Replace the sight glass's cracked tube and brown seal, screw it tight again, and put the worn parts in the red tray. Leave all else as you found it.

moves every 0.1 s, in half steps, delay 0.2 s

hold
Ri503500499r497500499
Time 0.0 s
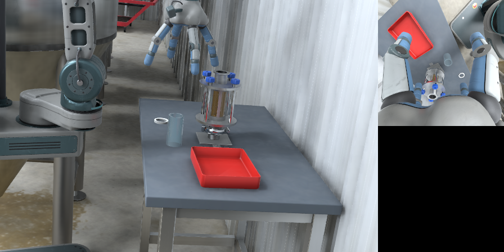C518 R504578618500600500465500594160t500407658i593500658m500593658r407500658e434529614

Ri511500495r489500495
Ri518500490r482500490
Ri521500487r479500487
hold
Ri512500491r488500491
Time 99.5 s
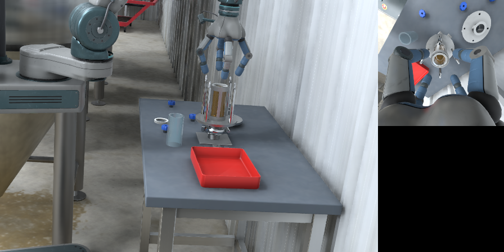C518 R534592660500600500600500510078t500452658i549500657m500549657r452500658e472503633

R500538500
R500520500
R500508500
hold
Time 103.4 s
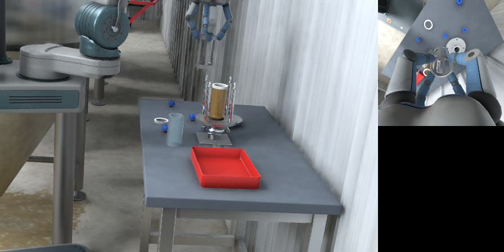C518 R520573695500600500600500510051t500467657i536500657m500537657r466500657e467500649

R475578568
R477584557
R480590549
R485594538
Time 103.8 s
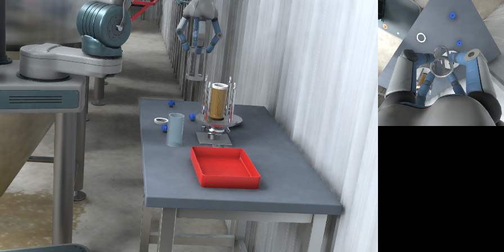C518 R515589711500600500600500510051t500467657i536500657m500537657r466500657e470504660

R491594525e521532534
R496586513
R500572502
R500552500
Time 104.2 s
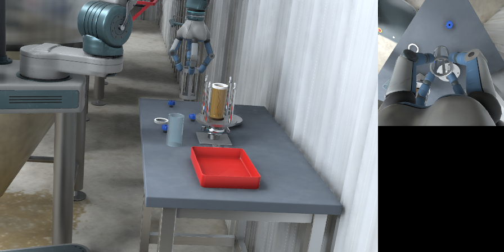C518 R512608718500600499600500510051t500467657i536500657m500537657r466500657e474510668

R500534498
R500518498
hold
hold
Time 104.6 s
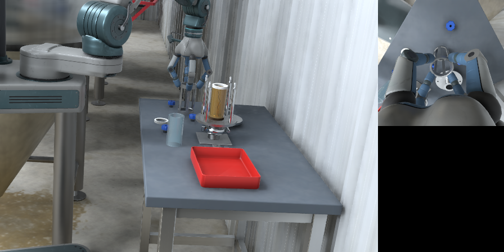C518 R512619718500600500600500510051t500467657i536500657m500537657r466500657e476513671

hold
Rt500506498i490500497m500490497r509500497
Rt500500501i501500500m500501500r500500501
Rt500498500i502500500m500502500r498500500
Rt500496500i504500500m500504500r496500500
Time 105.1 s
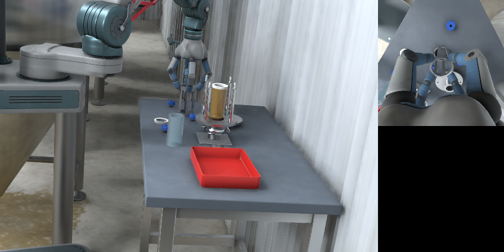C518 R512619718500600500600500510052t500466657i536500658m500537657r465500657e476513671

Rt500490499i508500500m500508500r491500499
Rm500508500
Ri504500500m500503500r495500500
hold
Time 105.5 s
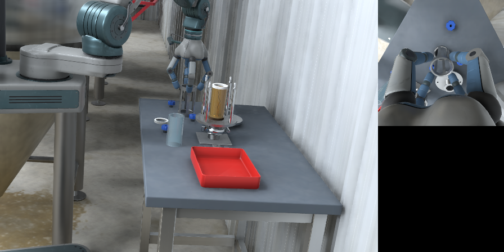C518 R512619718500600500600500510066t500459657i542500658m500544658r459500657e476513671

R500494500m500498500
R500478500
R501460496
R505444491
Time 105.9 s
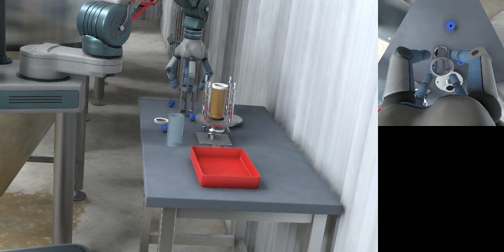C518 R512618718500600500600500510071t500455657i545500658m500545658r456500657e476512670

R511434474
R518428453
R523430432
R528436422
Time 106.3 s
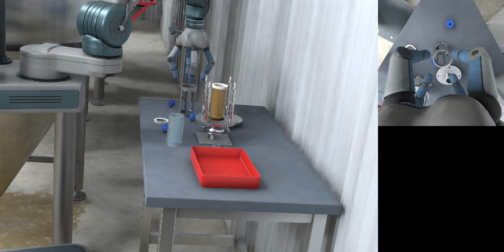C518 R513606715500600500600500510070t500455657i545500658m500545658r456500657e473507663

R531446415
R535452413
R534458409
R536462406
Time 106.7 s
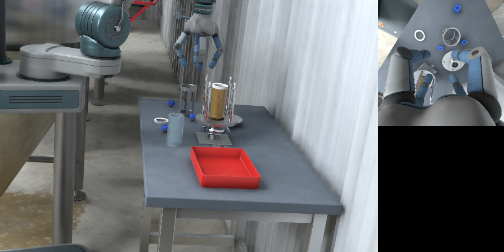C518 R519593698500600501600500510070t500455657i545500658m500544658r456500657e470502650

R536468405
R536476403
R536486406
R533500413e507506459
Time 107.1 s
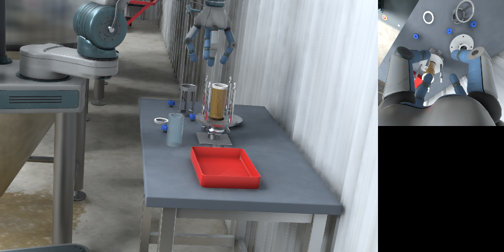C518 R527586679500600501600500510070t500455657i545500658m500544658r456500657e468500639

R527516430
R518532449
R511546474
R505558489
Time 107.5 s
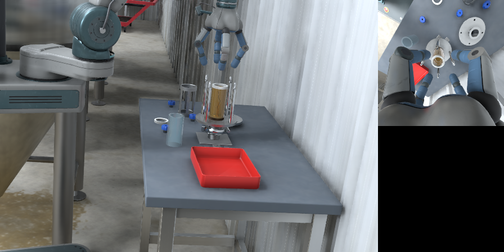C518 R533587662500600501600500510070t500455657i545500658m500544658r456500657e470502633

R502556498
R500544500
R498528502
hold
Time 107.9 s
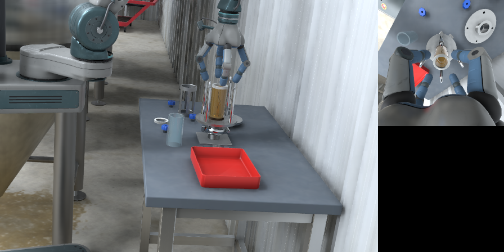C518 R534598659500600500600500510070t500455657i545500658m500544658r456500657e474504633

hold
hold
Rt500504501i494500500m500495500r505500500
hold
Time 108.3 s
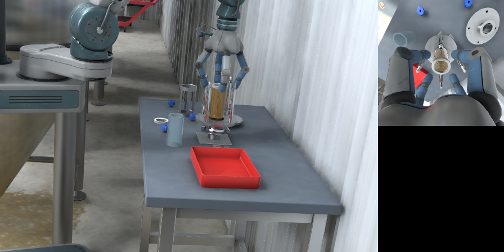C518 R534600660500600500600500510070t500455657i545500658m500544658r456500657e474504634

Rt500504500i494500500m500495500r505500500
Rt500506500i494500500m500495500r505500500
Rt500506500i494500500m500495500r505500500
Rt500505500i494500500m500495500r505500500
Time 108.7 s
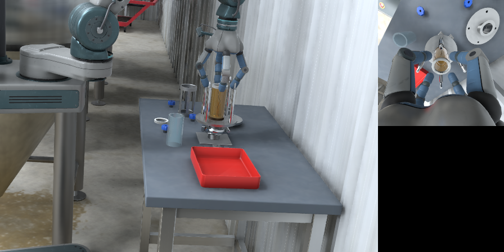C518 R534600660500600500600500510059t500461658i538500658m500539658r461500657e474504634

Rt500506500i494500500m500495500r505500500
Rt500505500i494500500m500495500r505500500
Rt500505500i494500500m500495500r505500500
Rt500506500i499500500m500498500r501500500
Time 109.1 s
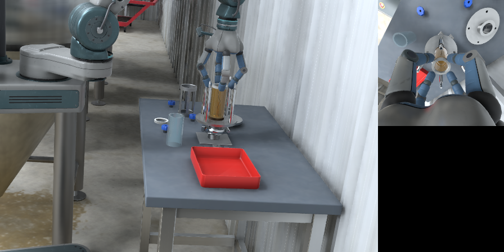C518 R534600660500600500600500510046t500468658i531500658m500533658r467500658e474504634

Rt500503499i495500498m500496499r504500499
Rt500505497i490500496m500491496r509500496
Rm500490496
Ri491500497r509500497
R500494500t500504499m500492497r508500498
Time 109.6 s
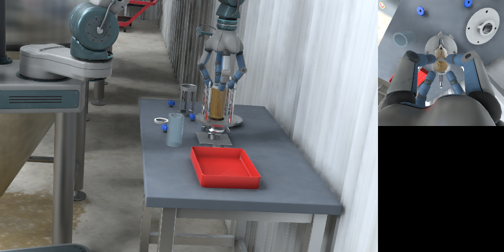C518 R534600660500600500600500510042t500470657i530500658m500532658r468500657e474504634

R500482500
R500466500
R500448500
R493442495
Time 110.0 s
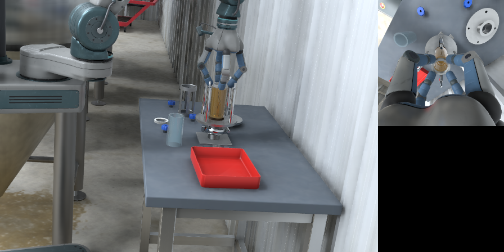C518 R534598660500600500600500510042t500470657i529500658m500531657r468500658e473503633

R482446488500504500500
R463460477500506500500
R439476464500506500500
R421498454500508502500
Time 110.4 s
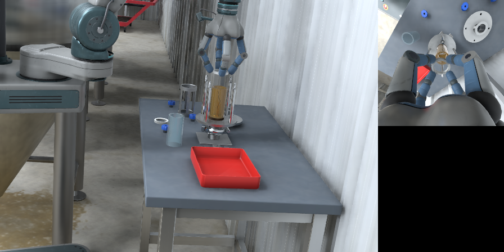C518 R531587658500600500600500508042t500470657i529500658m500531657r468500658e466500630

R415518449500510502500
R417542450500508502500
R426562455500508500500
R441574465500508502500
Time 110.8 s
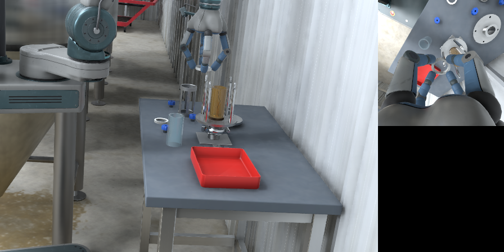C518 R515588649500600500600500502042t500470657i529500658m500531657r468500658e452496621

R461578477500508502500
R476572487500506502500
R489558493500506500500
R496536499
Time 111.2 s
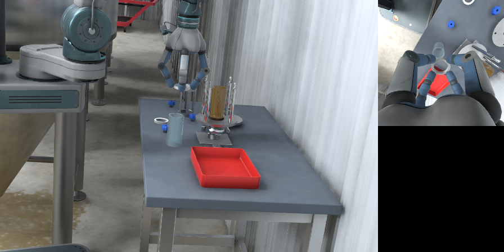C518 R504603642500600501600500497042t500470657i529500658m500531657r468500658e451496619

R500514500
hold
Ri492501497r509501497
R500500500
